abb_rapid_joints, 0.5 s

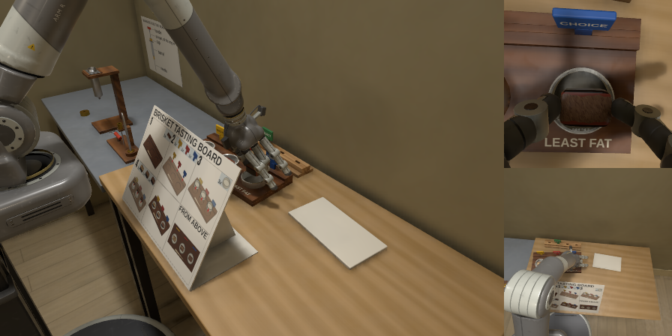R joints 9 32 -2 119 16 12 55, 606 -93 88, 33 -2 -94, 4 -100 3, 46, tips 0 -37 176, 30 106 171, 0 32 178, -30 106 171. Torso joints 832. Base. Camera 34 -770 651, 54 65 -54, 76 -65 -1
MoveAbsJ [9.4,32.2,-1.8,119.0,16.2,12.0,55.3], vmax, fine, tool0;
g_MoveTo 46.2;
Set_thumb [0.0,-37.5,176.0];
Set_index [30.3,105.6,171.0];
Set_middle [0.0,32.0,178.4];
Set_ring [-30.3,105.7,171.1];
Set_torso [832.3];
Set_base [0.0,0.0,0.0];

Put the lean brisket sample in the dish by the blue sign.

MoveAbsJ [9.4,33.4,-1.2,118.9,16.8,10.9,55.6], vmax, fine, tool0;
g_MoveTo 31.4;
Set_thumb [0.0,-33.0,175.3];
Set_index [30.3,105.5,171.1];
Set_middle [0.0,25.4,177.1];
Set_ring [-30.3,105.6,171.1];
